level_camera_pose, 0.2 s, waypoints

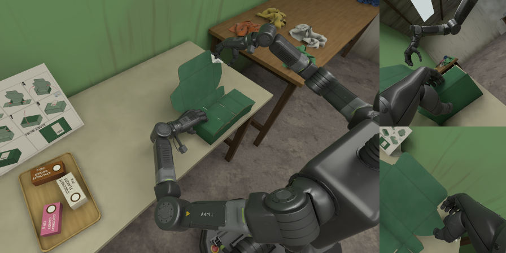R 218 618 877, -18 98 9, -86 -20 47, 53, tips 15 13 124, 21 80 125, 4 81 125, -13 81 122, -28 83 109. L 122 786 608, 48 78 40, -60 63 -49, 58, tips 15 -10 125, 21 -84 125, 4 -81 125, -13 -84 121, -27 -86 109. Base. Camera 1644, 8 79 61, 100 -10 0
R554655469482598509414480547053t500500500i500500500m500500500r500500500l500500500 L530696402548578540440563451058t500500500i500500500m500500500r500500500l500500500 B500500500

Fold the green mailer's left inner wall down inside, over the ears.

R550661473486599507411485544053 L530699402546580539439560448054m499507500
